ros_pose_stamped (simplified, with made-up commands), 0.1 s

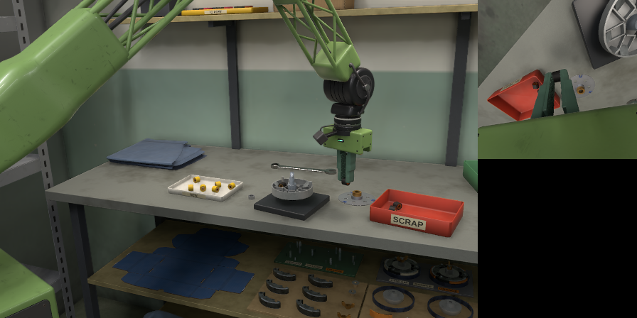R 926 -146 91, -1 0 -100, 9 100 0, 13. Base. Camera -60 -734 511, 69 66 -30, 68 -73 -4
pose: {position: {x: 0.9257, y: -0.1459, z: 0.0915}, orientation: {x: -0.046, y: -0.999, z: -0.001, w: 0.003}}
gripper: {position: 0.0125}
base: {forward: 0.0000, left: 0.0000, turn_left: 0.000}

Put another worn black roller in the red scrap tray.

pose: {position: {x: 0.9435, y: -0.1963, z: 0.0805}, orientation: {x: 0.002, y: -1.000, z: -0.001, w: 0.003}}
gripper: {position: 0.0000}
base: {forward: 0.0001, left: 0.0000, turn_left: 0.000}
